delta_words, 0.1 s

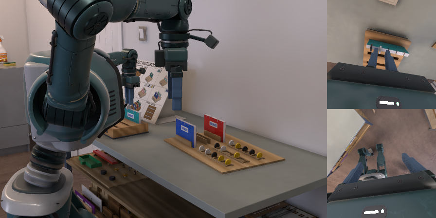R 25 207 967, 0 100 0, 6 0 -100, 110. L -157 418 1894, -1 100 0, 57 1 -82, 20. Base. Camera 546, 0 23 97, 100 0 0

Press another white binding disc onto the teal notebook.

R right 0 L right 30 up 21 near 20 cw 1 B500500500
